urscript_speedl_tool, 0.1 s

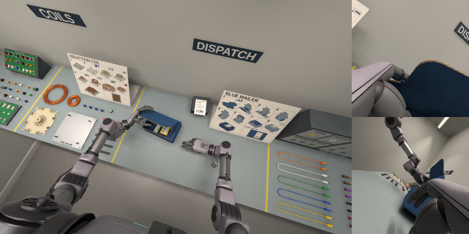R 81 880 132, -56 81 18, -77 -59 25, 72, tips 15 3 125, 24 90 126, 5 90 125, -11 40 66, -27 38 60. L -157 778 302, 95 30 -2, -5 11 -99, 89, tips 15 2 124, 25 -98 125, 5 -107 125, -11 -41 67, -27 -38 60. Base. Camera 1788, 0 93 36, 100 0 0

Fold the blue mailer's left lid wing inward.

speedl(in_tool([0.000, 0.000, 0.000, 0.00, 0.00, 0.00]), a=5) # right
rq_move(64) # right
set_thumb([0.000, 0.000, 0.000]) # right
set_index([0.000, 0.000, 0.000]) # right
set_middle([0.000, 0.000, 0.000]) # right
set_ring([0.000, 0.000, 0.000]) # right
set_little([0.000, 0.000, 0.000]) # right
speedl(in_tool([0.009, -0.051, -0.052, -0.46, -0.22, 0.44]), a=5) # left
rq_move(49) # left
set_thumb([-0.001, -0.011, 0.000]) # left
set_index([-0.004, 0.033, -0.001]) # left
set_middle([0.000, 0.000, 0.000]) # left
set_ring([0.000, 0.000, 0.000]) # left
set_little([0.000, 0.000, 0.000]) # left
set_base([0.000, 0.000, 0.00])
